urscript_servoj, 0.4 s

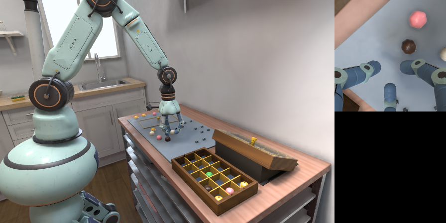R joints 16 24 119 3 30 -40, 387 -119 72, -1 0 -100, 93 37 -1, 31, tips 0 -23 147, 21 12 146, -21 12 147. Torso joints 279. Base. Camera 28 -789 425, 44 84 -32, 87 -48 -8
servoj([0.2800, 0.4180, 2.0764, 0.0573, 0.5299, -0.7050])
rq_move(199)
set_thumb([0.000, -0.023, 0.147])
set_index([0.021, 0.012, 0.146])
set_middle([-0.021, 0.012, 0.147])
set_torso([0.279])
set_base([0.000, 0.000, 0.0000])

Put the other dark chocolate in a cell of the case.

servoj([0.1926, 0.4447, 2.1054, 0.0606, 0.4702, -0.5790])
set_thumb([0.000, -0.024, 0.147])
set_index([0.020, 0.012, 0.146])
